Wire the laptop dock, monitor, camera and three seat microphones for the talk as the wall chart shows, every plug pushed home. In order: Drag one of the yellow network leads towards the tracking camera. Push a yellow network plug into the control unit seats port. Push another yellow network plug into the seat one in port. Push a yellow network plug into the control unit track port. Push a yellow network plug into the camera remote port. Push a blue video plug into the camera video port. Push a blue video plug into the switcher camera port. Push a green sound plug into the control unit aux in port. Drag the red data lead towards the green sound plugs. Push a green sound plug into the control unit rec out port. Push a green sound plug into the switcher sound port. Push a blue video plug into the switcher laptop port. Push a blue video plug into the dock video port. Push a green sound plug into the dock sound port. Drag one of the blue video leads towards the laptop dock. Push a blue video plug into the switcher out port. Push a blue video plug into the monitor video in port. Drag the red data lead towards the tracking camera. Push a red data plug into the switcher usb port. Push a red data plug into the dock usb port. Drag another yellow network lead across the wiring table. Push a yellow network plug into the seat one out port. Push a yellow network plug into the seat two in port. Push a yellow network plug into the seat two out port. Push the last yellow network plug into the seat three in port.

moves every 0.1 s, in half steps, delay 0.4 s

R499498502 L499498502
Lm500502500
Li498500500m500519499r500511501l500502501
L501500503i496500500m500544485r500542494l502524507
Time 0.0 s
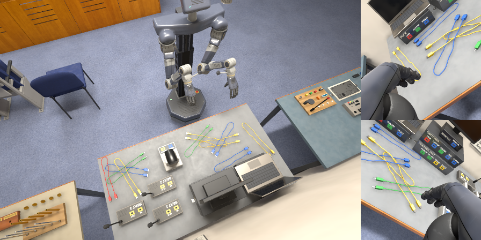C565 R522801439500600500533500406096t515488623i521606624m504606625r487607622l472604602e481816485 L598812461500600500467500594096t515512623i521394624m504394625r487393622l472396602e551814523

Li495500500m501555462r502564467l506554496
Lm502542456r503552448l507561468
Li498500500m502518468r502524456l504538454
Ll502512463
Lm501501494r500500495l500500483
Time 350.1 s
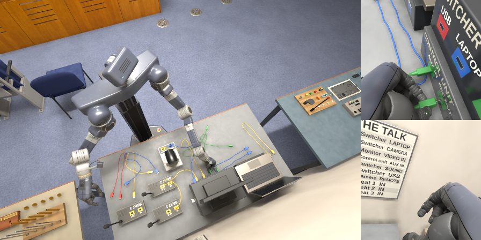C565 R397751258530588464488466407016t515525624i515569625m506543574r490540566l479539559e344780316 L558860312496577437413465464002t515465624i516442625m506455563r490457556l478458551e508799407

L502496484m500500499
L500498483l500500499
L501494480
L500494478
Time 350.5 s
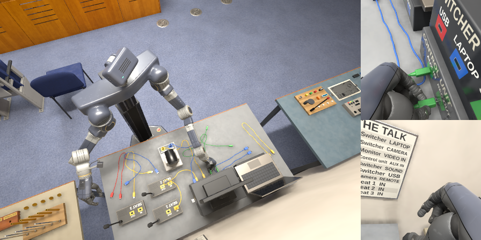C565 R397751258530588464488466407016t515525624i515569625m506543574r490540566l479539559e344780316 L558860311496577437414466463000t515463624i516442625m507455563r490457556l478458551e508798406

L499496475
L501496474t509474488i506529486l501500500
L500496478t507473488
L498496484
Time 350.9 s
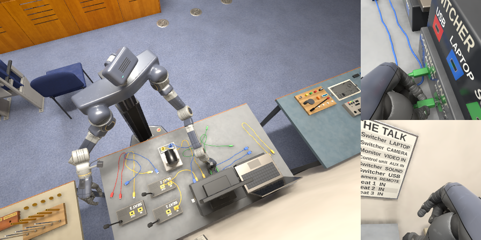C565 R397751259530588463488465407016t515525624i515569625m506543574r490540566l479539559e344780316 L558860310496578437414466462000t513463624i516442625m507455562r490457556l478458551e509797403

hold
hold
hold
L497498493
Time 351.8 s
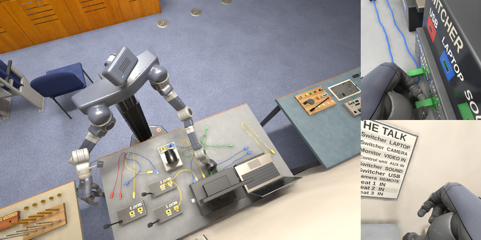C565 R397751259530588463488465407016t515525624i515569625m506543574r490540566l479539559e344780315 L559859308496578437414465463000t511462623i516441626m507455562r490457556l478458551e509795401

Lt506476490i505526488
Lt507473488i506529486
Lt505479492i504522491
Lt501493498i501508498
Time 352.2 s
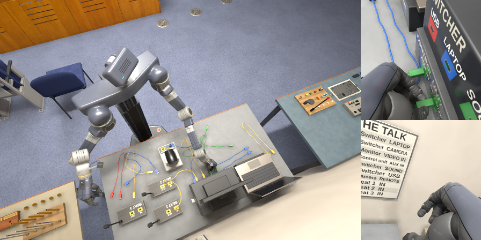C565 R397751258530588464488466407016t515525624i515569625m506543574r490540566l479539559e344780316 L559859308496577437414466463000t512463623i516441626m507455562r490457556l478458551e509796403

L498498501t500501500i500499500
Lt500502500i499498500
Lt500503500i499497500
L500496506t500504500i499497500
L501492513t502508500i500494499m500501505r500502503l500502504
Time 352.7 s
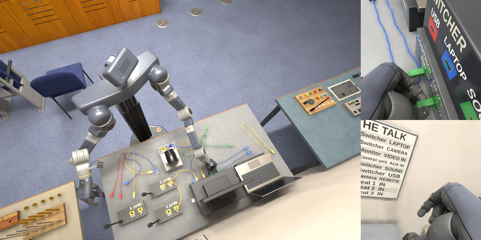C565 R397751258530588464488466407016t515525624i515569625m506543574r490540566l479539559e344780316 L559859308496577437414466463001t512463624i516440626m507455562r490457556l478458551e509797403

L498484522i500496499m500501504r500501503l500501503
L497474531t502505501m500501508r500502506l501502506e506510534
L496462540m500500505r500501504l501501504e507514542
L496448544t501501500l500500503
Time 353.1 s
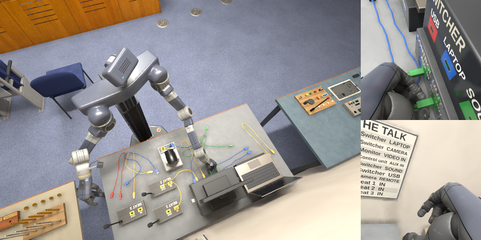C565 R397751258530588464488466407016t515525624i515569625m506543574r490540566l479539559e344780316 L558859309496577437413466463006t512467624i515436626m507455562r490457556l478458551e509797403

L503422548t501500500m500500502r500500502l500500502
L517398549m500500502r500500502
L526386550r500500502l501500502e524490529
L531384548m499500502r500500502e532480522
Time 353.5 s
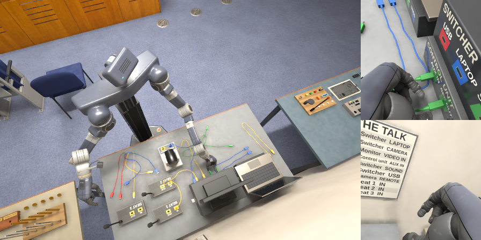C565 R397751258530588464488466407016t515525624i515569625m506543574r490540566l479539559e344780316 L558852315496577437414466463014t514473625i515433625m507456570r490459562l479461557e509799411

L536384549e535474514
L536384550m500500502l500500501e537470512
L533386554r500501501e537466514
L532388556500504500500m500500501e538462515
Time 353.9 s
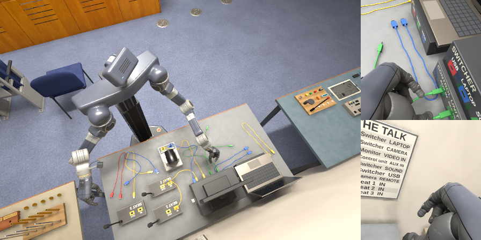C565 R397751258530588464488466407016t515525624i515569625m506543574r490540566l479539559e344780316 L561831326496577436414466463014t515473624i515433625m507456572r490459564l479461559e511801419

L532390561500510500500e539460519
L531394565500514500500e539458524
L529396570503516497500e539454528
L527398575506518493500
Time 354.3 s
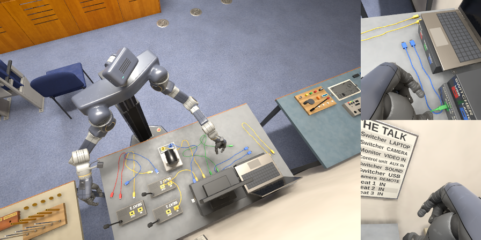C565 R397751258530588464488466407016t515525624i515569625m506543574r490540566l479539559e344780316 L569806336496577437413466464013t515473624i515433625m507457574r490460566l478461560e519795423

L521402582508522488500
L518406585511522483500
L511412592511522479500
L507418596512522476500e516460560
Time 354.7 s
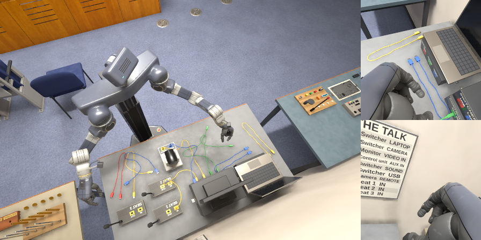C565 R397751258530588464488466407016t515525624i515569625m506543574r490540566l479539559e344780316 L575783351491578439409468472013t515473624i515433625m506457574r490460566l478461560e527786429

L501426603513518473500
L494434609515514471500
L484448615515508466500
L476462616516502464500
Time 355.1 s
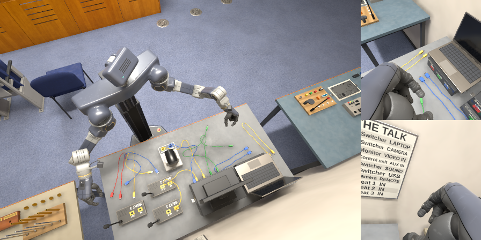C565 R397751258530588464488466407016t515525624i515569625m506543574r490540566l479539559e344780316 L579764370492584447403482486013t515473624i515433625m506457574r490460566l478461560e533777437

L467482615516500462500e455526579
L461496607516500464500e442540578
L465508582513500472500
L474512555508500482500
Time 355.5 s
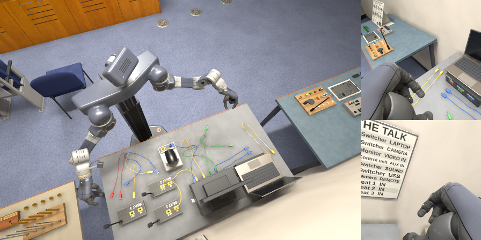C565 R397751258530588464488466407016t515525624i515569625m506543574r490540566l479539559e344780316 L578751394509590457400507494013t515473624i515433625m506457574r490460566l478461560e532772453

L485508527505500492500
L495504508501500497500
hold
hold
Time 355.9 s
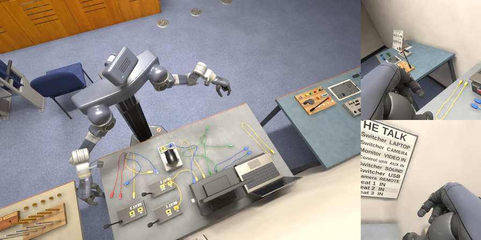C565 R397751259530588463488465407016t515525624i515569625m506543574r490540566l479539559e344780316 L571750415531589466405532496013t515473624i515433625m506457574r490460566l478461560e521780468

hold
B500506503
B501515509
B502526517
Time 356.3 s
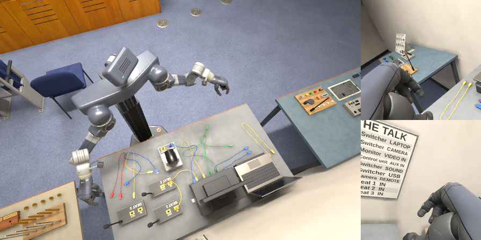C565 R397751258530588464488466407016t515525624i515569625m506543574r490540566l479539559e344780316 L570751417533588467406534496013t515473624i515433625m506457574r490460566l478461560e518784469

L510504509 B503536523
B503545528
B503552532
B503558536
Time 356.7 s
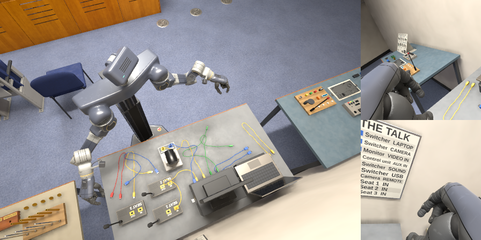C565 R401751259531588464489466407016t515525624i515569625m506543574r490540566l479539559e347780317 L572750421534588468406534494013t515473624i515433625m506457574r490460566l478461560e519784472

B503561539
B502562540
B502562539
B503560538
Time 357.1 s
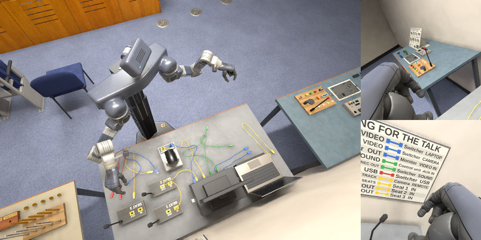C565 R433751273533588467498466406016t515525624i515569625m506543574r490540566l479539559e370780323 L588751449536588471407534486013t515473624i515433625m506457574r490460566l478461560e528784493

B503556536
B503550532
B502542527
B502533521
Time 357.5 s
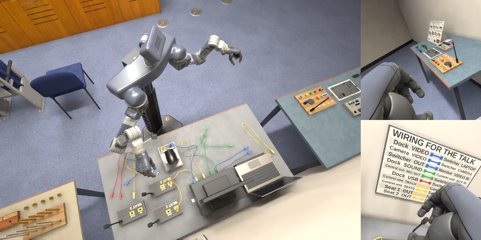C565 R469751295537588471509466407016t515525624i515569625m506543574r490540566l479539559e401780337 L602751488540588475409534475013t515473624i515433625m506457574r490460566l478461560e539783524

B502524515
B501513508
hold
hold
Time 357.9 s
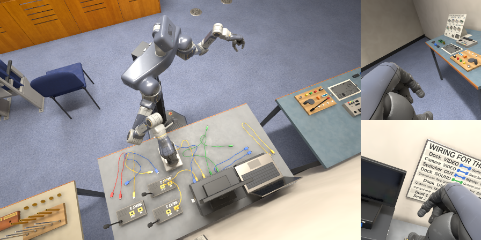C565 R497750315539588474518465408016t515525624i515569625m506543574r490540566l479539559e425780350 L611752519542588479412533467013t515473624i515433625m506457574r490460566l478461560e544783550

hold
hold
hold
hold
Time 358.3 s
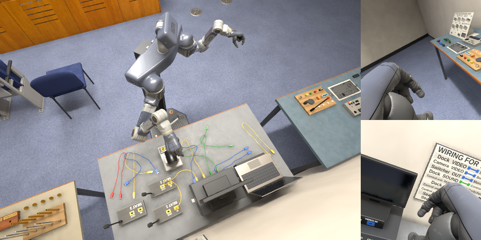C565 R502751319540588475520465408016t515525624i515569625m506543574r490540566l479539559e432780355 L612751526542588480413534465013t515473624i515433625m506457574r490460566l478461560e545783558

hold
hold
hold
E499500
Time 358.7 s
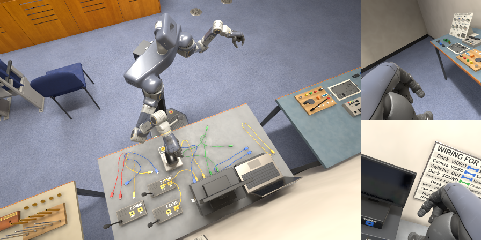C565 R501751318540588476520466408016t515525624i515569625m506543574r490540566l479539559e432780355 L612751525542588480413534465013t515473624i515433625m506457574r490460566l478461560e545783557

E485500
E457500
E423500
E392500
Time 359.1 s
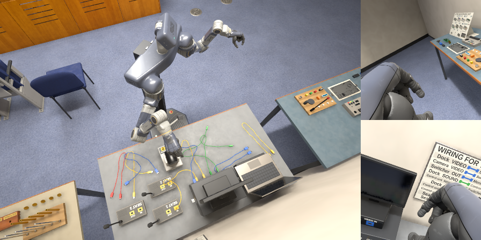C565 R502751318540588476520466408016t515525624i515569625m506543574r490540566l479539559e432780355 L612751525542588480413534465013t515473624i515433625m506457574r490460566l478461560e545783558

E373500
E369500
E381500
E407500
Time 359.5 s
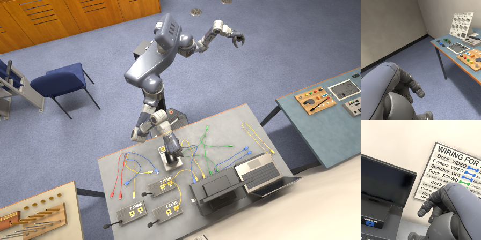C565 R502751318540588476520466408016t515525624i515569625m506543574r490540566l479539559e432780355 L612751525542588480413534465013t515473624i515433625m506457574r490460566l478461560e545783558

E443500
hold
hold
hold
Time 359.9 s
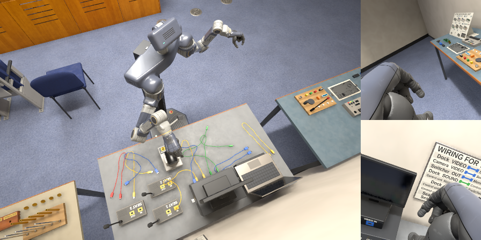C565 R502751318540588476520466408016t515525624i515569625m506543574r490540566l479539559e432780355 L612751525542588480413534465013t515473624i515433625m506457574r490460566l478461560e545783558

hold
hold
hold
R511498519
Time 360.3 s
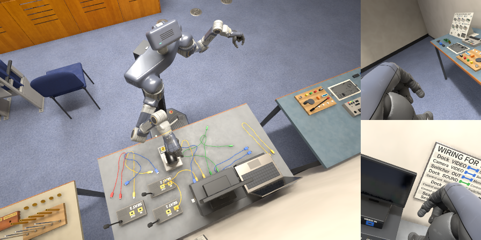C565 R502751318540588476520466408016t515525624i515569625m506543574r490540566l479539559e432780355 L612751525542588480413534465013t515473624i515433625m506457574r490460566l478461560e545783558

R527502536t500505499i501495499m500500499
R546522551501502498500t500502500i500498500m499500500
R562542561504502498500t500505499i500495499m500500499e541512493
R571558565507504498500t500499501i500500501m500500501e547520498
R575564563509504495500t500504499i500496499m500500499r500500499e555528504
R577568557512504491500t500499500i500501500m500500501r499500500e557536511
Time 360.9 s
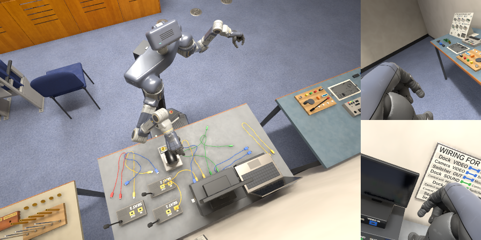C565 R504751322540588475520465408015t515525624i515568625m506543574r490540566l479539559e434780353 L612751525542588480413534465013t515473624i515433625m506457574r490460566l478461560e545783558

R578572553512504491500t500499500e555538517
R579574548513502493500r500500501e550538524
R580574547513502493500e546538528
R579576541512504491500e541536532
